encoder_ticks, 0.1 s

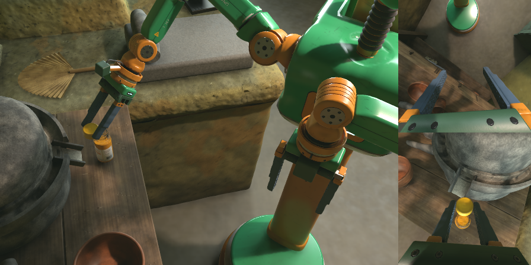R joints 27 121 -76 108 -50 -1 -18, 313 -498 129, 66 -22 -72, -33 -94 0, 38. L joints 114 6 -83 81 -67 103 -101, 330 -5 267, 0 0 -100, 0 100 0, 80. Torso joints 773. Camera 779 18 881, -59 -29 -75, -50 87 5
2359,3424,1187,3274,1480,2032,1841,38,3345,2121,1106,2968,1280,3217,896,80,773

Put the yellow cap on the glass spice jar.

2385,3431,1156,3289,1473,2025,1834,29,3345,2121,1107,2969,1280,3217,897,80,773
